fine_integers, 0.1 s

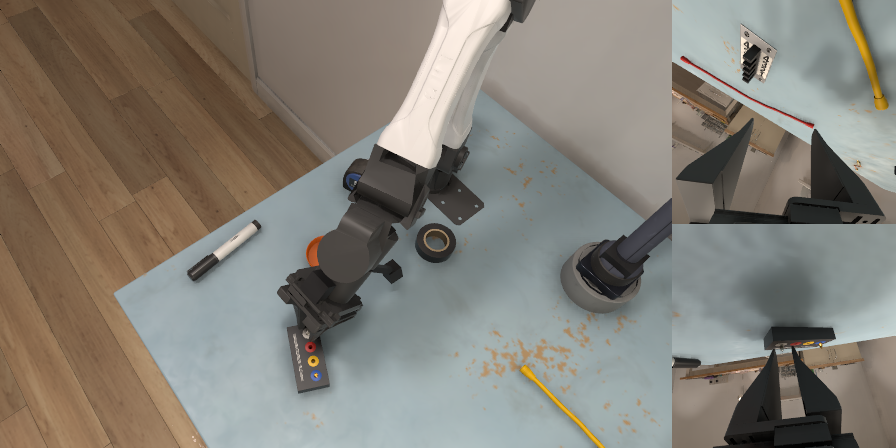R 397 -205 33, 72 4 -69, -6 100 -1, 20. L 297 307 90, 69 -8 -72, -21 93 -31, 75. Camera 521 -22 702, -33 -38 -86, -78 62 3
39713,-20547,3317,-694,23287,219,2034,29745,30698,9022,-4114,23532,-2774,7500

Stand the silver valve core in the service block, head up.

39693,-20563,3277,-694,23287,219,1818,29744,30702,9019,-4117,23532,-2774,7500
